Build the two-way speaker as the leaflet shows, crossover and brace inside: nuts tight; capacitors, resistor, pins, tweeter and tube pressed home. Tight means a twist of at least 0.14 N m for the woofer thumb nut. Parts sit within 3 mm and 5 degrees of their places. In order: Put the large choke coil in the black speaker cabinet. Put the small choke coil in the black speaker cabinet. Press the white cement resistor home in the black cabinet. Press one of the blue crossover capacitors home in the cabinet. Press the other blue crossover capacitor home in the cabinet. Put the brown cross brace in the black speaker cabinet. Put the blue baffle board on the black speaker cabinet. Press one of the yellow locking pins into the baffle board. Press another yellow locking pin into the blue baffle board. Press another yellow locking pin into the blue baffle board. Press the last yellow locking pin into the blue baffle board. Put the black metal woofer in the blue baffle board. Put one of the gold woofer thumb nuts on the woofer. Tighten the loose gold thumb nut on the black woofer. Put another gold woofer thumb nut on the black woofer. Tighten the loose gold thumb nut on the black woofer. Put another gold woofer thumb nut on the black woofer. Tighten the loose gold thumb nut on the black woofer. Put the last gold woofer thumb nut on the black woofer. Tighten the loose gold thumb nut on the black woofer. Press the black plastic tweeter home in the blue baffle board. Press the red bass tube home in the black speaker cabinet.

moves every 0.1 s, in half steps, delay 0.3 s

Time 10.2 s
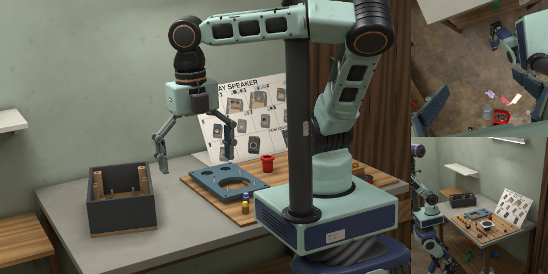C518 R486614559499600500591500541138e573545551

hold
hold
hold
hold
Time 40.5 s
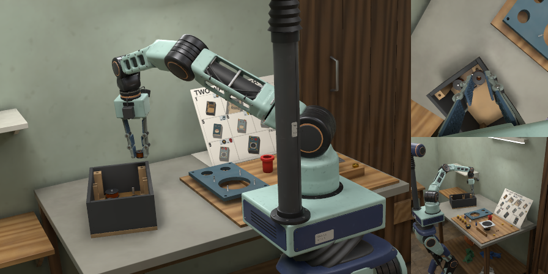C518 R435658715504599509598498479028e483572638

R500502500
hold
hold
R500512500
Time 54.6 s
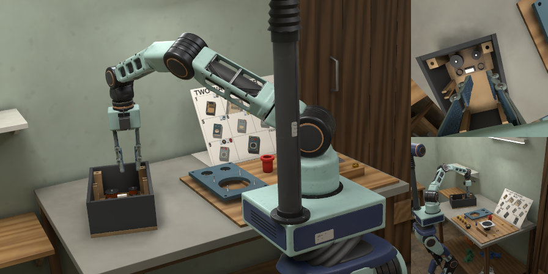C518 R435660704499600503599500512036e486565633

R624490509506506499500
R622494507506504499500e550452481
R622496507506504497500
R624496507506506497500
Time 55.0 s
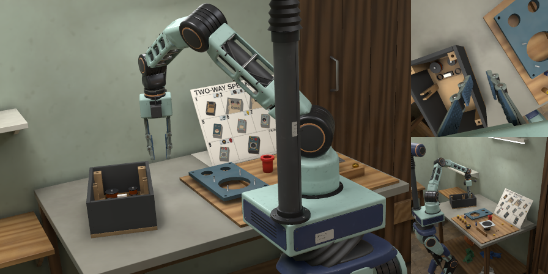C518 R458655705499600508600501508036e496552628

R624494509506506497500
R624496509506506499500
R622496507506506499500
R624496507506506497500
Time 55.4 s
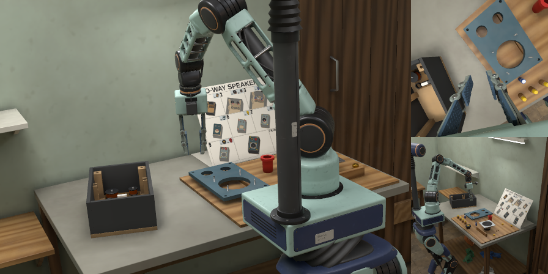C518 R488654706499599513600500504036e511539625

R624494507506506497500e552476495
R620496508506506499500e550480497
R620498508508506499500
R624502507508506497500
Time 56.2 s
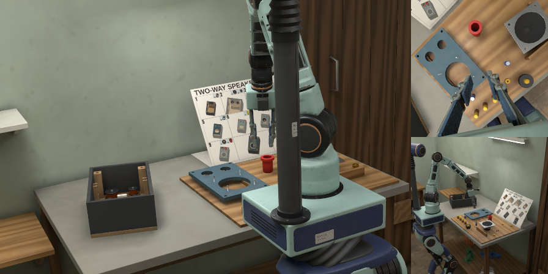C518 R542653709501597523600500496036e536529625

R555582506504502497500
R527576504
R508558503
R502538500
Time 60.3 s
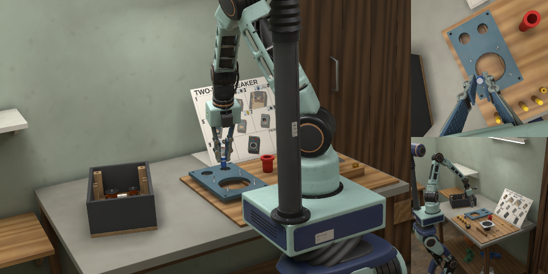C518 R500662707495597525597499526016e520534625

R376480493500480500500
R376480491500480502500
R378482493500480502500
R378482493500480502500
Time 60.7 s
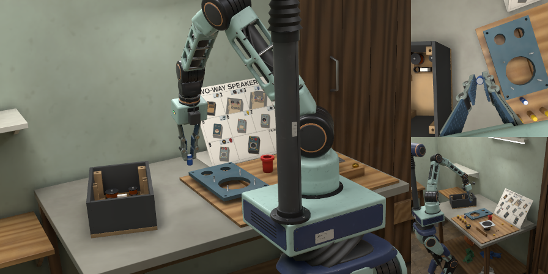C518 R470657705491597524591498541016e508540622

R376482493500480502500e456538504
R378482493500480502500e454542506
R378488493500480502500e454548514
R382498494501480504500e454554520
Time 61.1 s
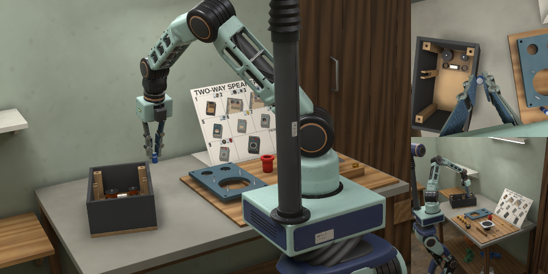C518 R447654703488597522585499553016e501545622

R396512494501482504500
R421522497502486502500
R451526499
R480524501500498502500
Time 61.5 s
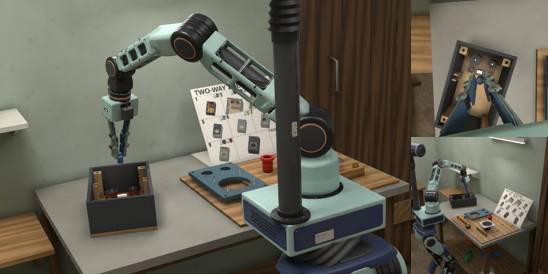C518 R418653702484597520576499566016e488560626

R496514501
hold
hold
hold
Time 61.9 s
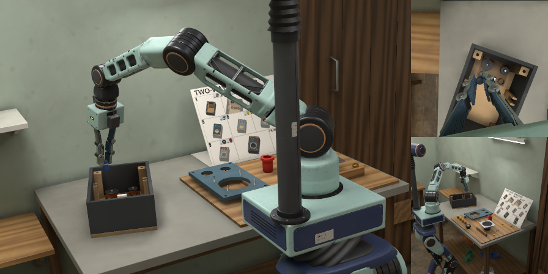C518 R412657702483597519573499568016e484565628

R500500500
R500506500
R500516500
R500536500
R500556498500500502500
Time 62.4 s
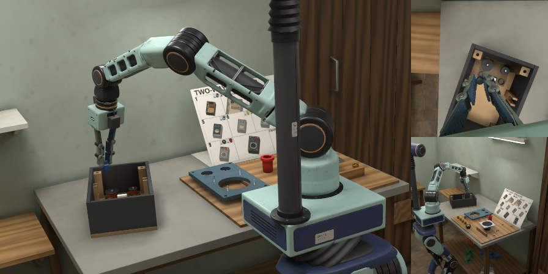C518 R412657702483597520573499568016e484565628

R500570498
R500572500
R500566502
R500556502
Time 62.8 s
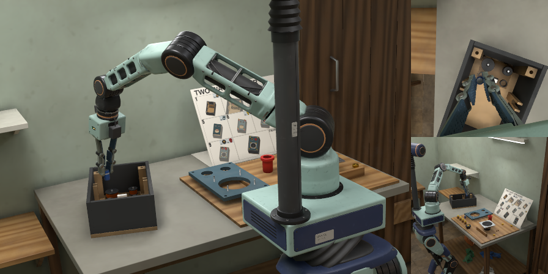C518 R412667701482596519573500568016e483567629

R500540500
R500524500
R500514498
hold
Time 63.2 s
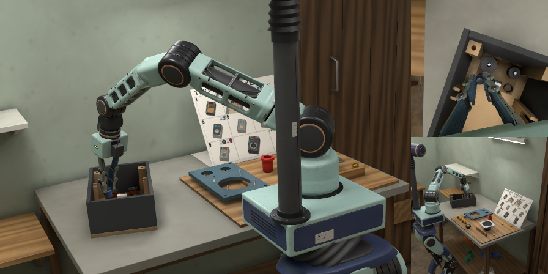C518 R412680701482596520573500568016e480573631

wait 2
R500510500
R500518500
R500524500
R500526500
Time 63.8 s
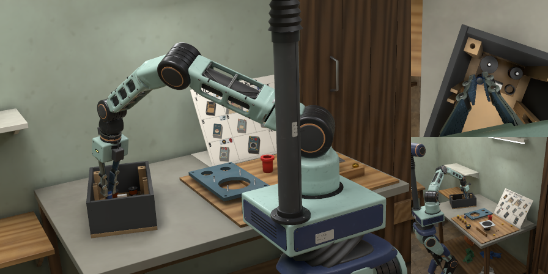C518 R412682701482596520573500568016e480575631

R500526500
hold
hold
R500512498
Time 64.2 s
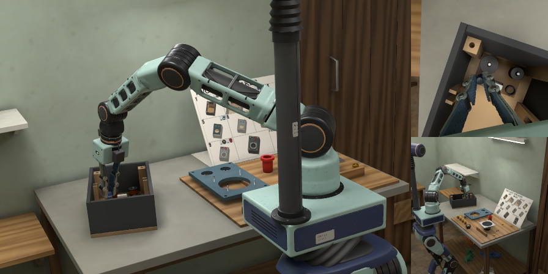C518 R412684701481596520573500568016e479576632

R500506498
R500502500
R500498500
R500496500
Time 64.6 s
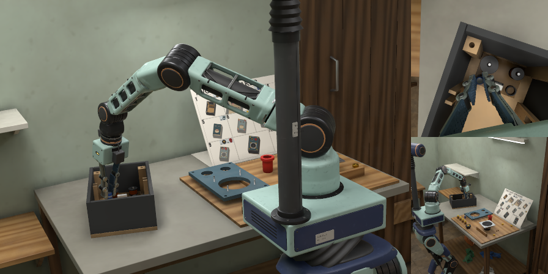C518 R412684701482596520573500568016e479575632

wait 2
R500500498
R500504498500498500510
R500504498500498500507
hold
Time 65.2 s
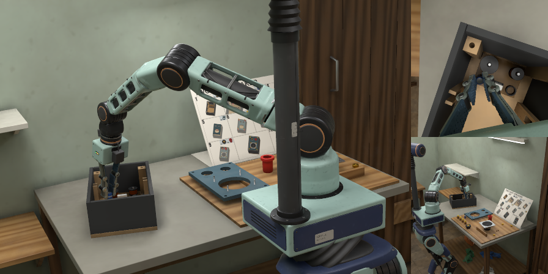C518 R412684701482596520573500568016e479575632

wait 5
R502502502
hold
hold
hold
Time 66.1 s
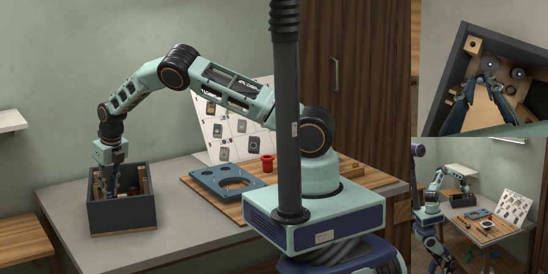C518 R412684701482596520573500569023e479575632

R500488500e497498492
R500470500
R500442498
R502418502
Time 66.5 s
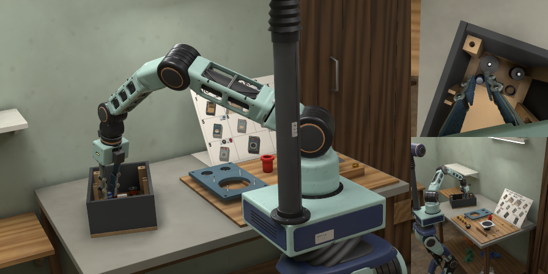C518 R412685701482596520573500569023e479575632

R506406499500502498500
R516408498500502498503
R548430493497504496500
R581452489495506497500
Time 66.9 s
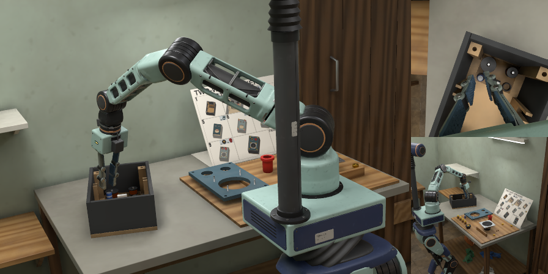C518 R412673701482596520573500569024e482570630

R603476486493508495500
R615494486493510493500e546446482
R619508486493510493500e544454484
R617514484493510493504e543458490
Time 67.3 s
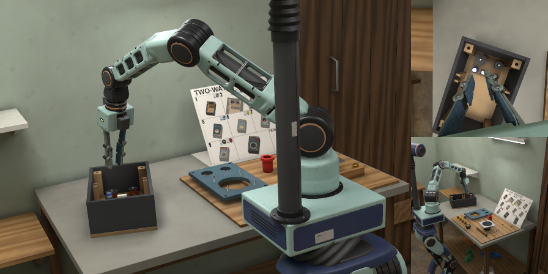C518 R422658700484597519575500566027e489558626

R621518483491510493500e544462494
R619518484491510493504
R617518486493510493500
R617518486493510493500
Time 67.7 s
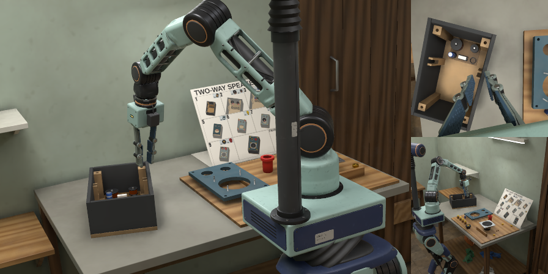C518 R447658697489598515579500561028e500546623

R617518484491510493500
R615516484493510493504
R617518484493508493500
R615522484491508495500
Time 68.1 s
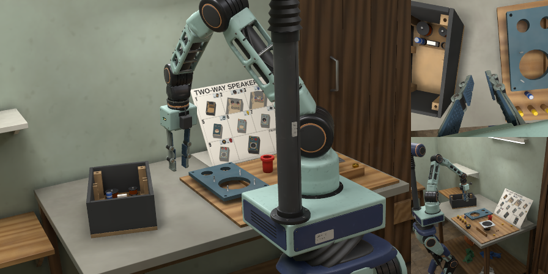C518 R473662693493599511584500555032e510539623

R611528487491510495500e524492515
R607534487493510495500e515498518
R587540488495508495500
R565542491495506497503
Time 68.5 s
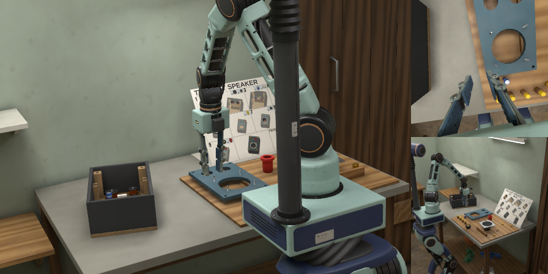C518 R498665689497600505587500549036e520534625

R538536495
R516526498
R504514499500500498500
hold
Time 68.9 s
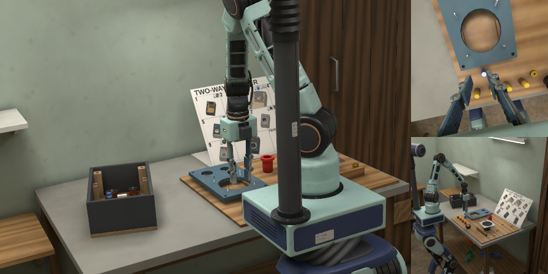C518 R518675687500600501590500544038e522535632

R498500500
hold
hold
hold
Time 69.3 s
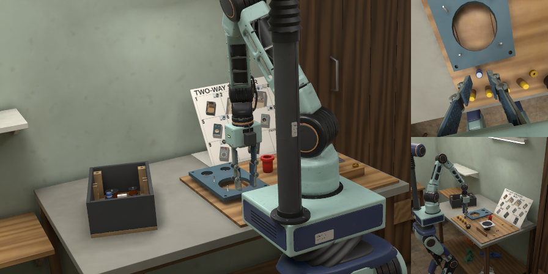C518 R519677686500600501590499544039e520536633

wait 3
R498498500
hold
R500500500
hold
hold
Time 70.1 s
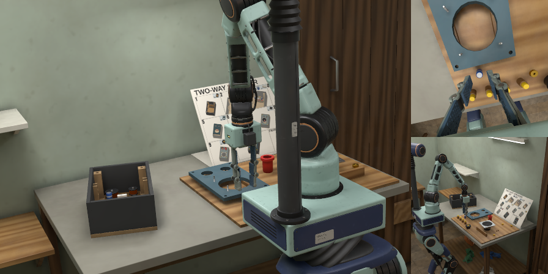C518 R519677686500600501590499544039e520536633

R500508500
R502518500
R502530500
R500536500
R498530500
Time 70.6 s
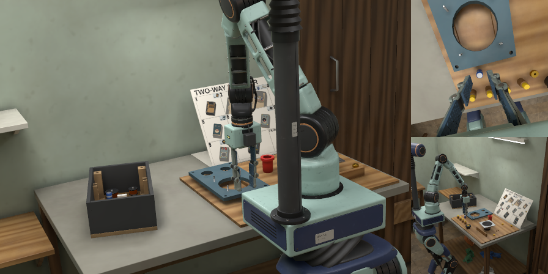C518 R519679686500600501590499544039e520537634

R500518500
R500508500
hold
hold
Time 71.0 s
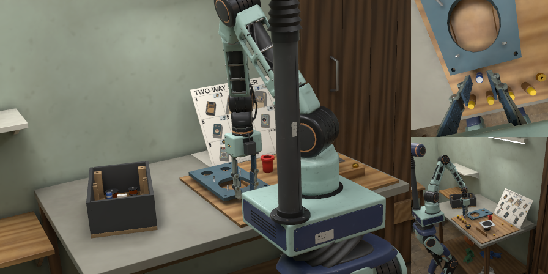C518 R519685686501600500590499544039e517540639

R500500500500500500468
hold
hold
hold
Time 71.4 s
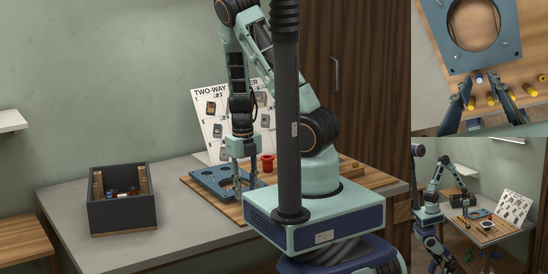C518 R519686686500600500590499544037e517540639

hold
hold
hold
hold
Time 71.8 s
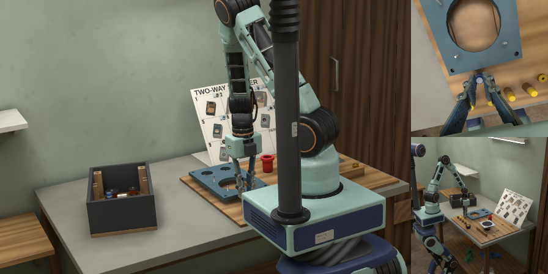C518 R519686686501600500590499544017e517540640

R500486500
R498470500
R486450502500496500500
R464436505500494500500
R435436511500488498500
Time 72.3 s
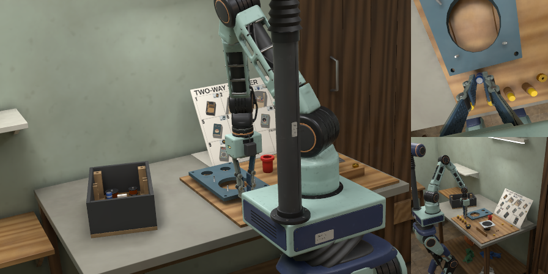C518 R519684686500600501590499544016e518539637

R408444519500482498500e478502469
R392458523500480500500e463512483
R386464524500480500500
R386470524500480500500
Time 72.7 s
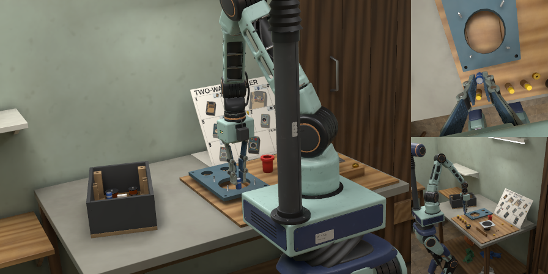C518 R511672688500600501588499548016e520535630

R384474524500478502500
R384476522500478502500
R382474522500478502500
R382476524500478502500
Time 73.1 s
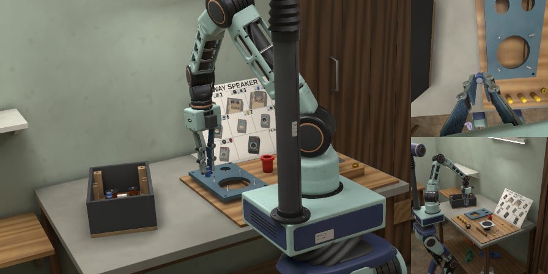C518 R484663694501600501578498562016e509541628

R386478524500478502500e454546518
R386480524501478504500e453552523
R388484522501480504500e453558529
R404494519500482502500
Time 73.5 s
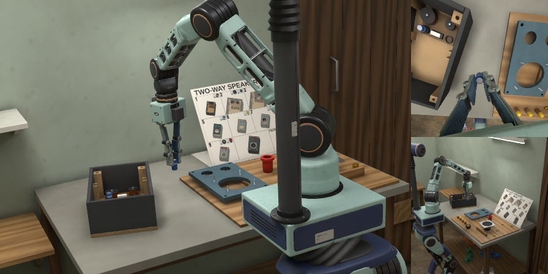C518 R459658699501600500567499574016e499550632

R424504517500486502500
R449512513500492502500
R475516508500496502500
R492512501
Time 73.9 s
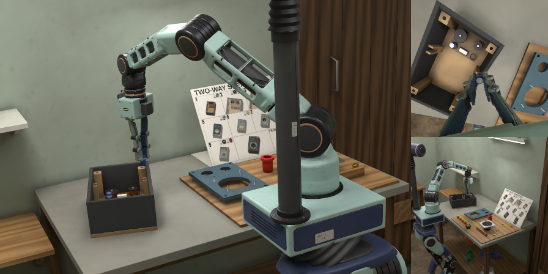C518 R439655703501600500556499583016e491560637

R498504500
hold
hold
R500510500
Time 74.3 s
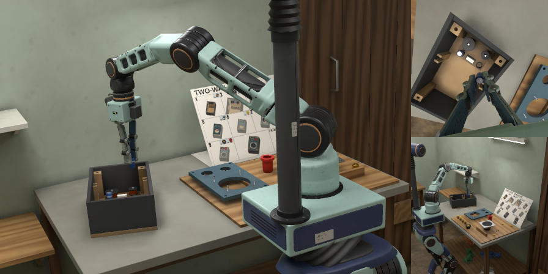C518 R432658704500600500553500585016e488566640

R500526500500500502500
R500548500
R502562500
R500570500502500500500
R500570502
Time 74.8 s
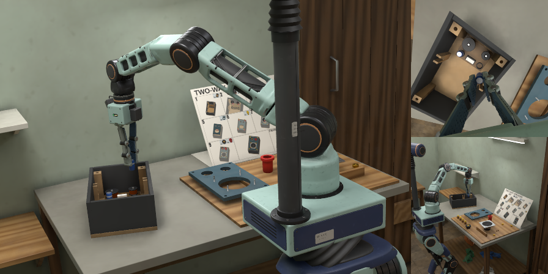C518 R431662704499600500553500585016e487567640

R500562500
R500552500
R498532500
R500520500
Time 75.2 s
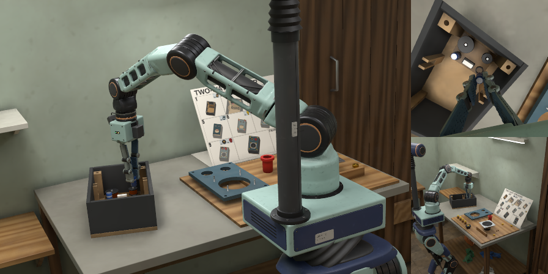C518 R432675704500600501553499585016e485572641

hold
hold
hold
R500510500
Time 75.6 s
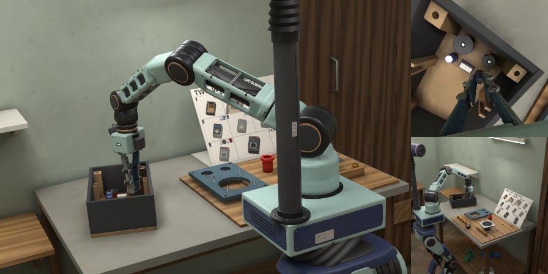C518 R431683704499600501553499585016e484575643

R500518502
R500524502
R500526502e492514497
R500522500
hold
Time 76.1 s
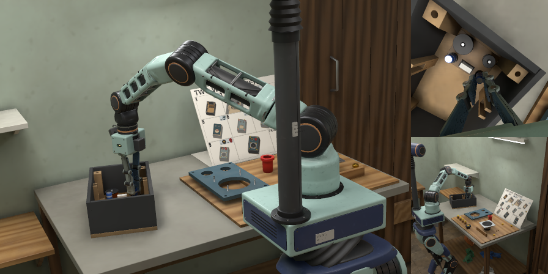C518 R432684704499600501553500585016e484576643

hold
R500512500
R500506500
R500502500
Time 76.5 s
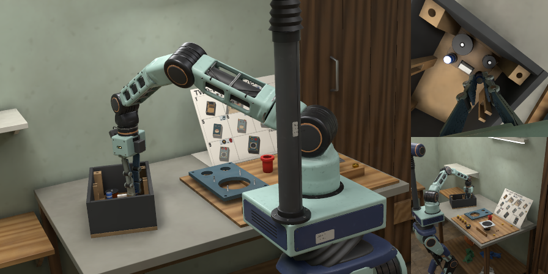C518 R431685704499600501553499585016e483577642

R502498500
hold
hold
R500500500
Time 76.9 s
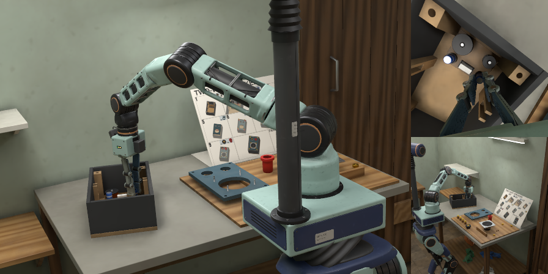C518 R431685704499600501553499585016e483576642

R500504500500500500510
R500504500500500500507
hold
R500500500
hold
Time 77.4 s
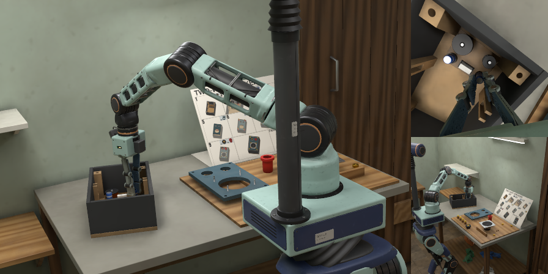C518 R432685704499600501553499585021e483576642

hold
R500486500
R500468500
R500438500
R502414500
R508410501500498500500
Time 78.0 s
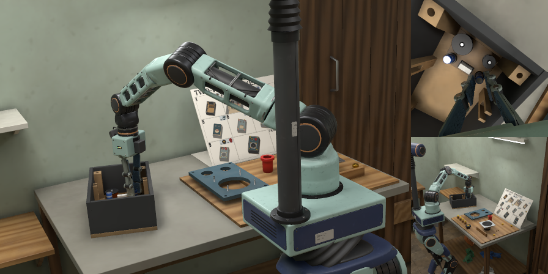C518 R432684704499600501553499585024e483576642

R518424501
R551442507498492498500
R588460510498486498500e543442490
R613478513500482500500e551436489
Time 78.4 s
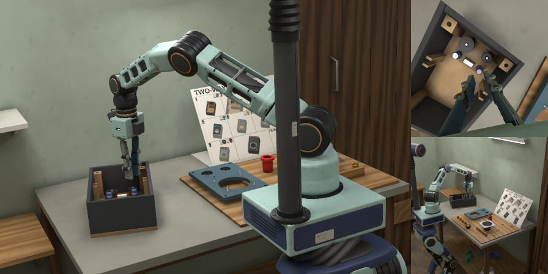C518 R432668704499600501552499585024e487568640

R616492510500480500503e554442495
R621502512500480498500
R621508514500480498500
R623510513500480498500
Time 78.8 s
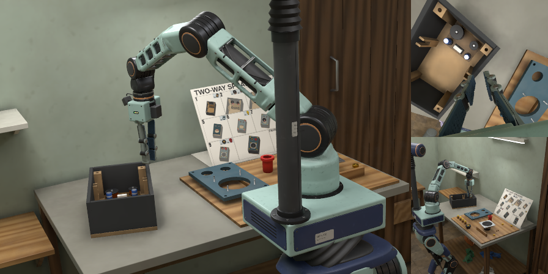C518 R449659706499600501544500590024e496555638

R621508514498480498500
R621508514498482498500
R623510513500482498500e548478510
R623510513500480498500e546480510
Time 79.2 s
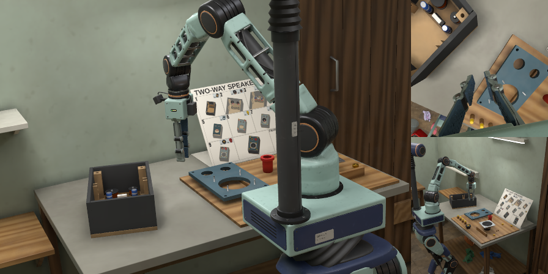C518 R479660709499600501528500596027e512543640

R623508513500480498500e546484514
R623510513500480500500e547486516
R621510512500480500503
R621508514500480498500
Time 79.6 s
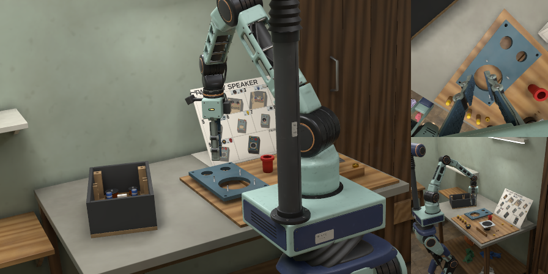C518 R502662711499600500516500599027e520540642

R621508514502480498500
R621508514502480498500
R623508513500480498500
R621510514500482498500
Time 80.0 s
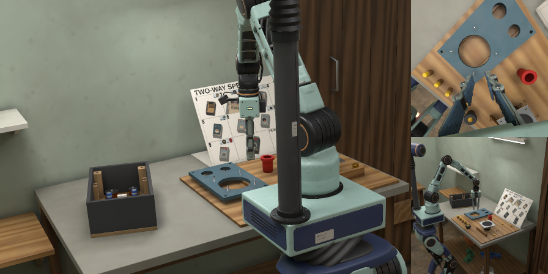C518 R529663714499600500501500600030e531537646

R623510513500480498500
R621508514502480500500e543512530
R623508513502480500500
R623510513500480498500
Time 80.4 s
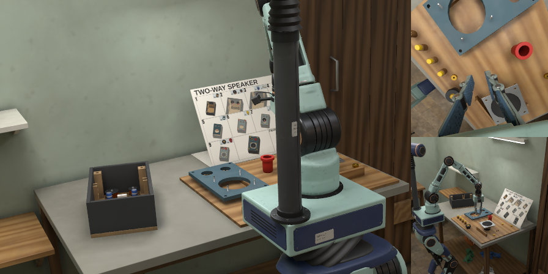C518 R559666717500600500484500599030e545538653

R621512514500480498500
R619518514502482498500
R613522513502482498503
R590530510502486498500
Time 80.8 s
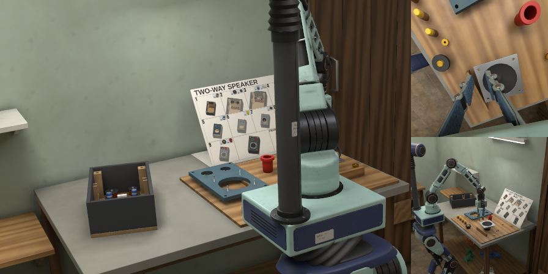C518 R582667719499600500471500596030e553541659

R564536507502490500500
R533534504502494500500
R510526501
R500514500
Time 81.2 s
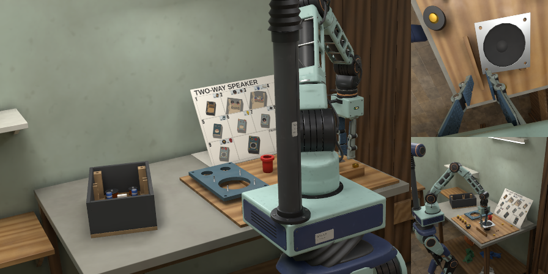C518 R605672722500600499459501591033e565547666

hold
hold
hold
R498510500
